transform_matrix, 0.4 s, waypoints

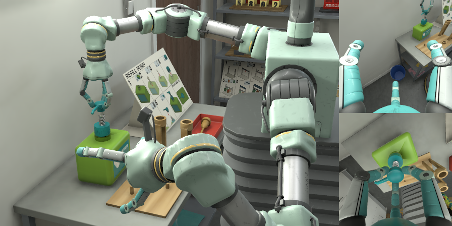R 630 -86 264, 1 0 -100, -90 -44 0, 33, tips 0 -24 147, 21 12 147, -23 13 146. L 370 479 372, 74 -54 -42, -44 -84 31, 142, tips 0 82 147, 71 -41 147, -71 -41 147. Base. Camera 104 1199 813, 20 -90 -40, -98 -22 -1
right matrix: 0.440 -0.898 0.007 0.630 -0.898 -0.440 -0.003 -0.086 0.006 -0.005 -1.000 0.264; gripper: 0.033; thumb: 0.000 -0.024 0.147; index: 0.021 0.012 0.147; middle: -0.023 0.013 0.146
left matrix: 0.519 -0.437 0.735 0.370 0.049 -0.843 -0.535 0.479 0.854 0.313 -0.416 0.372; gripper: 0.142; thumb: 0.000 0.082 0.147; index: 0.071 -0.041 0.147; middle: -0.071 -0.041 0.147
base: 0.000 0.000 0.000

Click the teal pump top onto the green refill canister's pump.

right matrix: 0.439 -0.898 0.007 0.630 -0.898 -0.439 -0.003 -0.086 0.006 -0.005 -1.000 0.260; gripper: 0.018; thumb: 0.000 -0.016 0.144; index: 0.013 0.007 0.143; middle: -0.015 0.009 0.143
left matrix: 0.519 -0.436 0.735 0.370 0.048 -0.844 -0.535 0.479 0.853 0.313 -0.417 0.372
